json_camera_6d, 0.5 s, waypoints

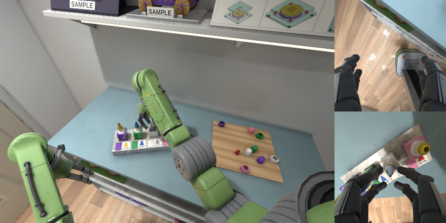R -79 68 704, 0 71 71, 91 30 -29, 28, tips 19 -22 147, 18 23 147, -18 16 145, -18 -16 145. L -391 281 589, 0 71 71, 99 -12 12, 126, tips 18 74 147, 18 -74 147, -18 -74 147, -18 74 147. Base. Head -10 45. Camera 690, 0 -71 -71
{"right": {"position": [-0.079, 0.068, 0.704], "rotation": [0.417, -0.641, 0.644, 0.909, 0.297, -0.292], "gripper": 0.028, "thumb": [0.019, -0.022, 0.147], "index": [0.018, 0.023, 0.147], "middle": [-0.018, 0.016, 0.145], "ring": [-0.018, -0.016, 0.145]}, "left": {"position": [-0.391, 0.281, 0.589], "rotation": [-0.172, -0.696, 0.697, 0.985, -0.121, 0.122], "gripper": 0.126, "thumb": [0.018, 0.074, 0.147], "index": [0.018, -0.074, 0.147], "middle": [-0.018, -0.074, 0.147], "ring": [-0.018, 0.074, 0.147]}, "base": [0.000, 0.000, 0.000], "head": [-0.173, 0.784]}

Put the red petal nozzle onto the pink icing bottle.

{"right": {"position": [-0.079, 0.061, 0.697], "rotation": [0.417, -0.642, 0.644, 0.909, 0.297, -0.292], "gripper": 0.031, "thumb": [0.019, -0.023, 0.147], "index": [0.018, 0.024, 0.147], "middle": [-0.018, 0.022, 0.147], "ring": [-0.018, -0.023, 0.147]}, "left": {"position": [-0.391, 0.281, 0.589], "rotation": [-0.172, -0.697, 0.696, 0.985, -0.121, 0.122], "gripper": 0.126, "thumb": [0.018, 0.074, 0.147], "index": [0.018, -0.074, 0.147], "middle": [-0.018, -0.074, 0.147], "ring": [-0.018, 0.074, 0.147]}, "base": [0.000, 0.000, 0.000], "head": [-0.173, 0.784]}
